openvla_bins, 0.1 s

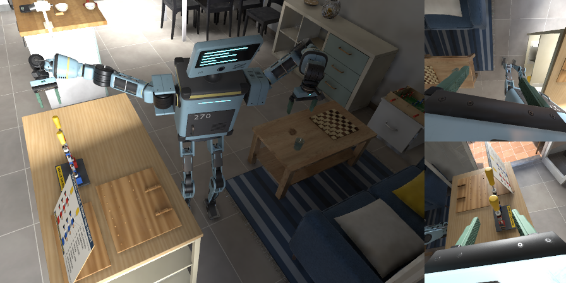R -797 -187 1494, 29 95 5, -88 29 -39, 70. L 422 -153 1452, -8 70 71, -97 13 -23, 110. Base. Camera 1403, 8 -70 -71

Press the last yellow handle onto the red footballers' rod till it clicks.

126 125 129 128 128 128 163 128 128 128 128 128 128 255 128 128 128
